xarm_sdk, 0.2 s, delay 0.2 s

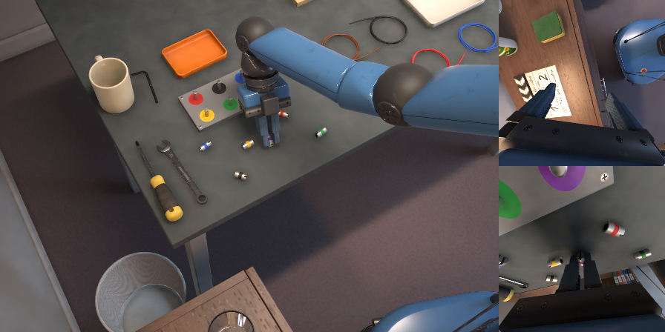R 188 -691 18, 16 42 -89, -93 36 0, 13. L 451 -77 150, 14 -17 -97, -80 56 -22, 94. Camera 624 -273 989, -32 -35 -88, -76 65 2
right.set_servo_cartesian([188.5, -690.6, 17.9, 180.0, 26.9, -111.0])
right.set_gripper_position(118)
left.set_servo_cartesian([450.8, -76.8, 150.3, -167.4, -3.2, -126.0])
left.set_gripper_position(850)

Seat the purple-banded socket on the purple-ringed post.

right.set_servo_cartesian([187.8, -691.2, 26.8, 179.5, 25.5, -111.7])
right.set_gripper_position(4)
left.set_servo_cartesian([450.8, -76.6, 150.2, -167.4, -3.2, -126.0])
